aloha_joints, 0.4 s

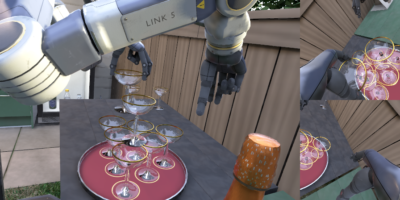R joints 82 60 -56 83 82 -91 -48, 441 -451 1015, 0 0 -100, 80 61 0, 96, tips 15 -12 123, 24 106 124, 6 106 125, -10 40 66, -22 39 59. L joints -35 45 -38 97 2 -107 44, 342 -185 1021, 0 0 -100, -89 46 0, 83, tips 15 3 124, 24 -97 125, 6 -95 125, -10 -43 55, -22 -42 51. Torso joints 624. Base. Camera 137 -791 1141, 41 86 -30, 91 -39 13
[-0.617, 0.793, -0.668, 1.696, 0.029, -1.865, 0.777, 0.87, 0.015, 0.003, 0.124, 0.024, -0.097, 0.125, 0.006, -0.095, 0.125, -0.010, -0.043, 0.055, -0.022, -0.042, 0.051, 1.440, 1.053, -0.979, 1.449, 1.432, -1.588, -0.832, 1.00, 0.015, -0.012, 0.123, 0.024, 0.106, 0.124, 0.006, 0.106, 0.125, -0.010, 0.040, 0.066, -0.022, 0.039, 0.059, 0.624, 0.000, 0.000, 0.000]

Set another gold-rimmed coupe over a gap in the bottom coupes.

[-0.631, 0.767, -0.686, 1.649, 0.007, -1.795, 0.789, 0.72, 0.016, -0.012, 0.126, 0.023, -0.090, 0.126, 0.006, -0.087, 0.125, -0.010, -0.043, 0.055, -0.022, -0.042, 0.051, 1.439, 1.053, -0.979, 1.449, 1.433, -1.588, -0.832, 1.00, 0.015, -0.012, 0.123, 0.024, 0.106, 0.124, 0.006, 0.106, 0.125, -0.010, 0.040, 0.066, -0.021, 0.039, 0.058, 0.624, 0.000, 0.000, 0.000]
